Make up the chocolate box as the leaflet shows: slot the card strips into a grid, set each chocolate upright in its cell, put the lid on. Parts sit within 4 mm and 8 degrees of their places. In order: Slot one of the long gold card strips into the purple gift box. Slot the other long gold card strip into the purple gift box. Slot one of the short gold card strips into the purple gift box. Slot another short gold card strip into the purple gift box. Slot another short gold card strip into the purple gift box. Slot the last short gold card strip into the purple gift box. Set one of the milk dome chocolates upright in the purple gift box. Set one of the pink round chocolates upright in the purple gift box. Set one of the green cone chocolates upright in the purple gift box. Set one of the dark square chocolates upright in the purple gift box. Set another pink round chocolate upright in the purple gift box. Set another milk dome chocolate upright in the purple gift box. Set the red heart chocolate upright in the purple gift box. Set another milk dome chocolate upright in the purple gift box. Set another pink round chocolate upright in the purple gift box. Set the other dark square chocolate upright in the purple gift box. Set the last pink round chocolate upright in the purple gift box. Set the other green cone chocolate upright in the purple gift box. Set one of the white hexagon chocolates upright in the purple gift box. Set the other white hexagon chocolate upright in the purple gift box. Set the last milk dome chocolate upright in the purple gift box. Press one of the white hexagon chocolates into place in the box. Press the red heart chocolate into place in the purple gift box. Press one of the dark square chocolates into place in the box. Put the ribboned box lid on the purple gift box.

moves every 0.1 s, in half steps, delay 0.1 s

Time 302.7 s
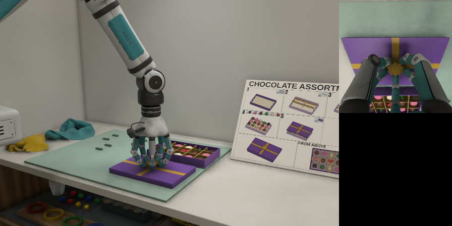C513 R484590487500600500493500600035t500475648i525492647m515521648r485521647l475492646e428446460

Ri495501500l505501500
R499500498t500506497i496501498m495493496r504495497l504501498
Rt500513495i488504493m490486492r509488493l512504493
Rt500518492i480507488m485480487r514481488l519506488
Rt500518491i479507488m484479486r515480487l521507488
R499498498
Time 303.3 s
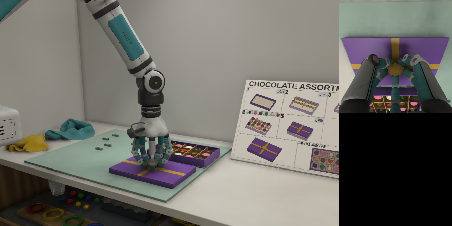C513 R484590486500600500493500600032t500477646i522493646m514519647r485520646l477493646e428446460

hold
R499498498
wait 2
R499490498
R499480498
R500462500
R501450502
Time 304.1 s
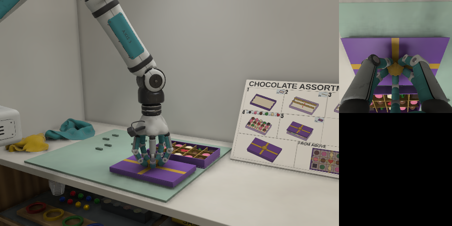C513 R484588486500600500493500600032t500477646i522493646m514519647r485520646l477493646e427445459

R511454516
R523470531500498500500
R541486551
R553494566
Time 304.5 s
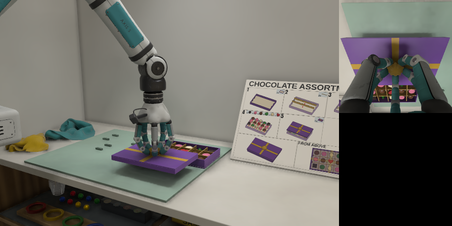C513 R486579490500600500492500600032t500477646i522493646m514519647r485520646l477493646e424442459

R558498577500498500500
R561498579
R558498577502498499500
R555498574502498499500
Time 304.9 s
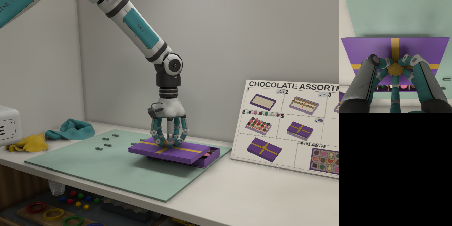C513 R498579506500600499491501600032t500477646i522493646m514519647r485520646l477493646e431451466

R545500560
R532502541
R516504521
R506504507
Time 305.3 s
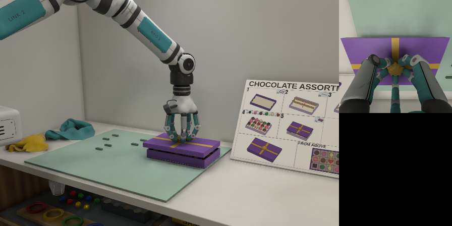C513 R509580520499600500490500600032t500477646i522493646m514519647r485520646l477493646e436463473

R500504500t500517492i480507488m485480487r515481487l520508488
hold
hold
hold
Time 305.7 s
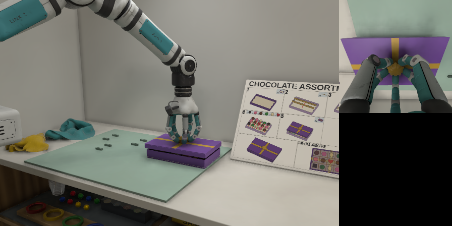C513 R509581521500600500490500600032t500477647i522493646m515520647r486520646l477493646e436463474

hold
R499500498
R499504498
R499508498
R498508499
R498508499i480508488m484481487
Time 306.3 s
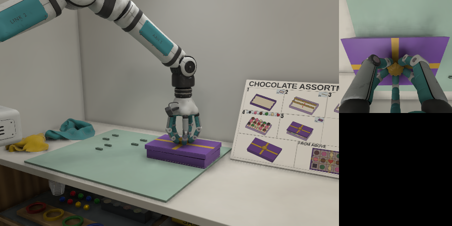C513 R509582520500600500490500600032t500477647i522493646m515520647r486520646l477493646e437464474

R498510499
R497512497
R499512498
R499510498
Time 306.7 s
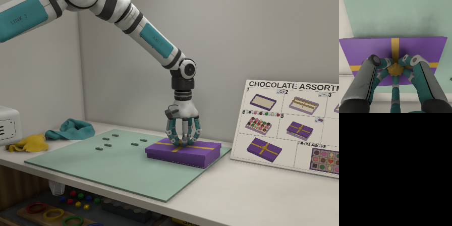C513 R509584520500600500490500600032t500478646i523494646m515520647r486521646l477494645e437465474

R499498498500500500500
hold
hold
hold
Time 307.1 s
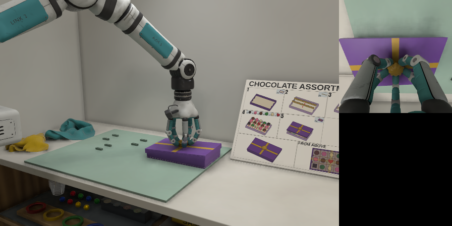C513 R509584520500600500490500600032t500478646i523494646m515520647r486521646l477494645e437465474

hold
hold
hold
R498494499502500501500
R498490499
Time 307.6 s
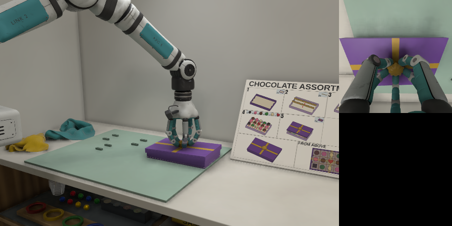C513 R509584520500600500490500600032t500477646i523494646m514520647r486521646l477494645e437465474

R498484499t500516492m483479486l520507489
R498480499
R498482499
R499488498
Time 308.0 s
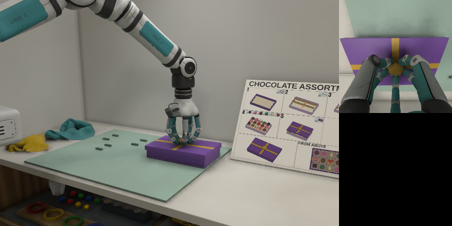C513 R509581520500600501490499600032t500477646i523494646m514520647r486521646l477493645e437463473

hold
hold
hold
R498498499
R496500499
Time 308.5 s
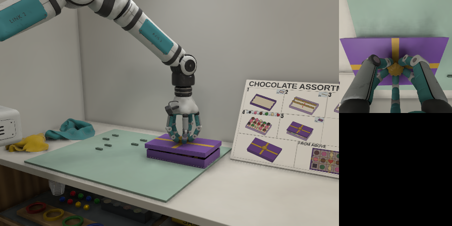C513 R509581520499600501490499600032t500477646i523494646m514520647r486521646l477493645e436463473

R496504501
R498508501
R499510498
R499508498
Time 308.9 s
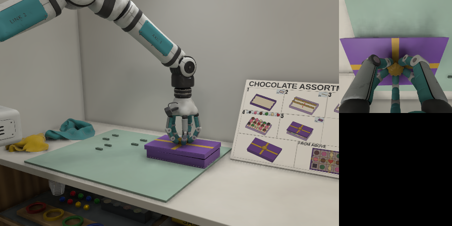C513 R509582521499600501490499600032t500477646i523494646m514520647r486521646l477493645e437464474

R499508498
R498510499
R498512499
R499512498
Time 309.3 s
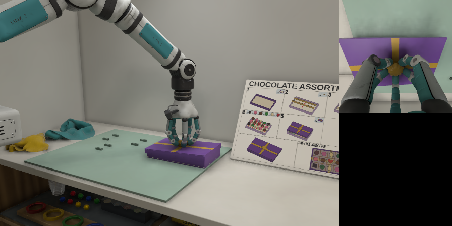C513 R509584521500600501490499600032t500478646i523494646m514520648r486521646l477494645e437465474

R499514498
R499498498i479507488m483480486r516481487l519507490
hold
hold
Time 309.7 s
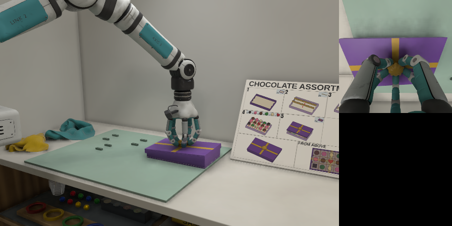C513 R509584521500600500490500600032t500478646i523494646m515520648r486521646l477494645e437465474

hold
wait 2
R498496499
R498492499
R498486499
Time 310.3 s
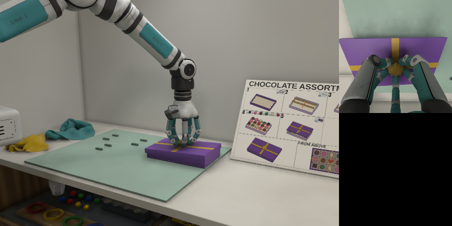C513 R509583521500600501491499600032t500478646i523494646m514520647r486521646l477494645e437464474

R499482498
R499484498
R499488498
hold
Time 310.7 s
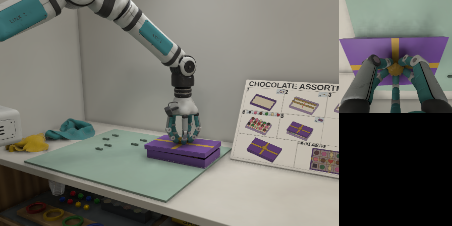C513 R509581521500600501490499600032t500478646i523494646m514520647r486521647l477494646e436463474

hold
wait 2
R497500497t500515492m482480485
R497504497
R499508496
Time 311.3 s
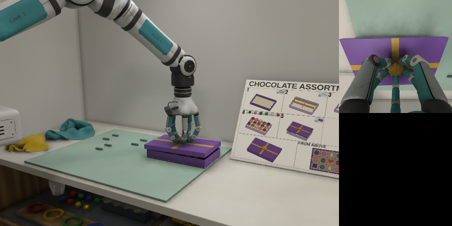C513 R508581520500600501490499600032t500477646i522494646m514520647r486521647l477494646e436463474

R499510498
R499508498
R499510498
R499516498
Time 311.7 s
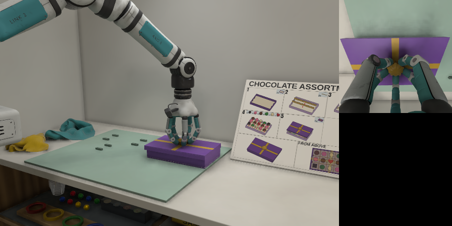C513 R509582520500600501490499600032t500477646i522493646m514520647r486521646l477493646e437464474

R499498498
hold
hold
hold
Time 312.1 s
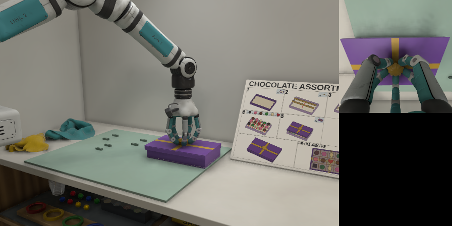C513 R509582520499600501490499600032t500477646i522493646m514520647r486521646l477493646e437464474

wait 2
R498496499498500501500t500515493i480509488r515480486l519508489
R498492499
R498490499
R498488499
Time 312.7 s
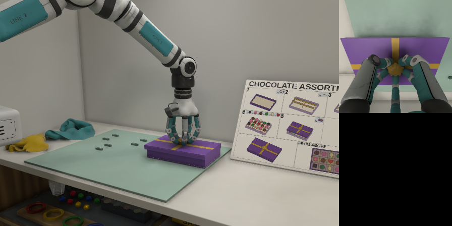C513 R509582520499600500490500600032t500477647i522494646m514520647r485520646l477493646e437464474

hold
hold
hold
R504498499
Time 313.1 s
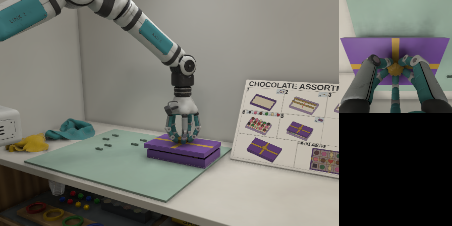C513 R508581520499600500490500600032t500477647i522494646m514520647r485520646l477493646e436463474

R506500498
R506502498
R501500498499500498500
R499500498
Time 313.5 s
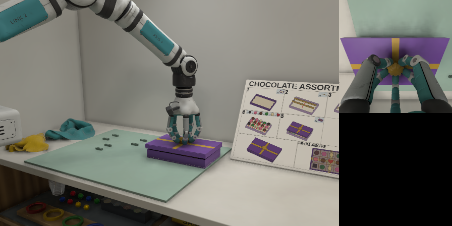C513 R510581520499600500490500600032t500477647i522494646m514520647r485520646l477493646e437464474

hold
hold
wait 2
R497498497i480507488m483480486r517481486l519509489
R495498497
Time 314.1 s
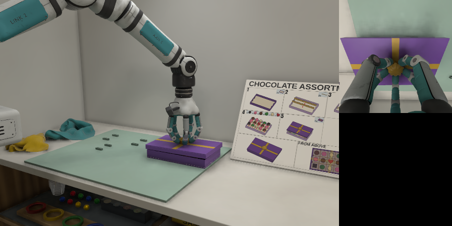C513 R510582520500600500490500600032t500477647i522494646m514520647r485520646l477493646e437464474

hold
R498500499
R499502498
R499504498
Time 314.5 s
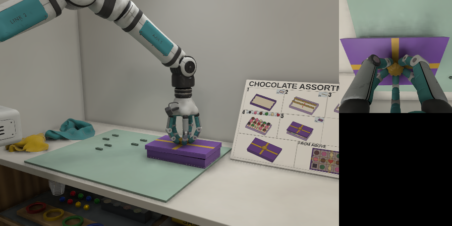C513 R509582520500600500490500600032t500477647i522493646m514520647r486521646l476494646e437464474

R499506498
R498508499
R498510499
R498514499
